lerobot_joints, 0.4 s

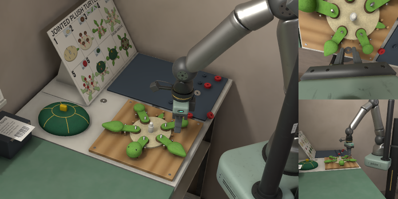R joints -57 13 -4 132 2 36 -12, 257 289 60, 0 0 -100, 89 -45 0, 23. Torso joints 453. Base. Camera -821 904 1104, 72 -34 -61, -38 -92 6
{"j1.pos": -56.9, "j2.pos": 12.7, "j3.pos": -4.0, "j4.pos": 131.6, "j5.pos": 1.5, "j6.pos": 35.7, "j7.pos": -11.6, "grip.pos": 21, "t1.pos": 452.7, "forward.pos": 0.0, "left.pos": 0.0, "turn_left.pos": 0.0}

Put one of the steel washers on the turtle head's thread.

{"j1.pos": -60.0, "j2.pos": 20.6, "j3.pos": -2.0, "j4.pos": 116.7, "j5.pos": 1.1, "j6.pos": 42.6, "j7.pos": -6.0, "grip.pos": 0, "t1.pos": 452.7, "forward.pos": -0.1, "left.pos": 0.1, "turn_left.pos": 0.0}
